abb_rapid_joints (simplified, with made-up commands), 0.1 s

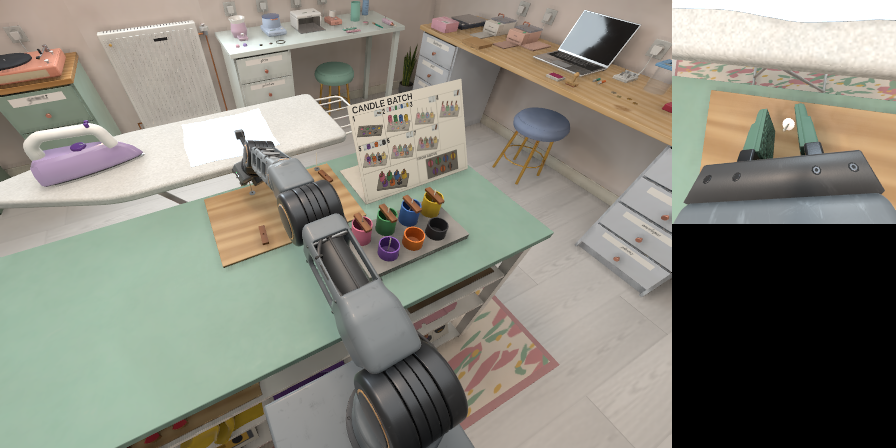R joints -2 69 41 17 32 154, 808 52 74, 61 17 -77, 28 -96 1, 28. Torso joints 461. Base. Head -26 48. Camera 11 132 687, 60 -29 -74, -44 -90 0
MoveAbsJ [-1.7,69.1,41.3,17.0,32.1,154.0], v10, fine, tool0;
g_MoveTo 28.1;
Set_torso [460.6];
Set_base [0.0,0.0,0.0];
Set_head [-26.0,48.0];

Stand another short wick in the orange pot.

MoveAbsJ [-1.8,69.1,41.4,17.0,32.0,154.0], v20, fine, tool0;
g_MoveTo 0.1;
Set_base [0.0,-0.1,0.0];
